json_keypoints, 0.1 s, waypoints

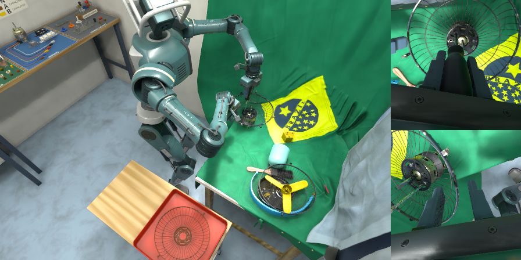R 382 -61 896, 28 30 -91, -62 -67 -41, 35. L 449 43 974, 0 -1 -100, 67 74 -1, 29. Base. Camera 328 -888 1820, -11 61 -78, 99 14 -4
{"right": {"points": [349.1, -96.8, 1005.2, 399.3, -42.3, 907.0, 365.7, -78.9, 884.6]}, "left": {"points": [449.3, 44.1, 1094.1, 465.3, 61.6, 973.9, 432.2, 24.9, 974.3]}, "base": [0.0, 0.0, 0.000]}

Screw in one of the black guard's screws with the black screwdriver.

{"right": {"points": [350.1, -96.8, 1005.2, 400.2, -42.3, 906.9, 366.4, -78.9, 884.6]}, "left": {"points": [449.5, 43.3, 1092.2, 455.5, 50.1, 972.1, 441.9, 35.4, 972.3]}, "base": [0.3, -0.2, 0.000]}
